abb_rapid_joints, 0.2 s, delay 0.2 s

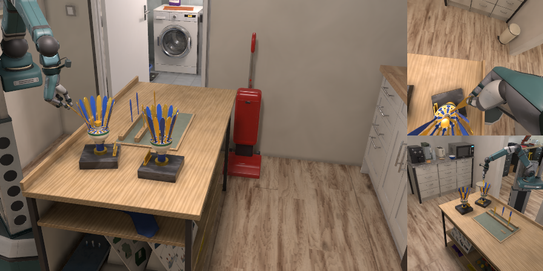R joints 91 33 88 55 85, 80 -567 293, 60 -2 -80, -80 -9 -60, 0, tips 16 38 124, 17 51 125, 7 45 63. Torso joints 730. Base. Camera -400 -1989 882, 57 69 -45, 78 -62 3
MoveAbsJ [91.4,32.9,88.4,54.9,85.2], vmax, fine, tool0;
g_MoveTo 0.0;
Set_thumb [15.9,38.0,124.3];
Set_index [16.7,50.5,125.3];
Set_middle [6.6,44.8,62.9];
Set_torso [730.3];
Set_base [0.0,0.0,0.0];

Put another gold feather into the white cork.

MoveAbsJ [91.6,34.0,90.5,52.2,86.5], vmax, fine, tool0;
Set_thumb [16.9,46.1,121.3];
Set_index [17.2,45.9,123.8];
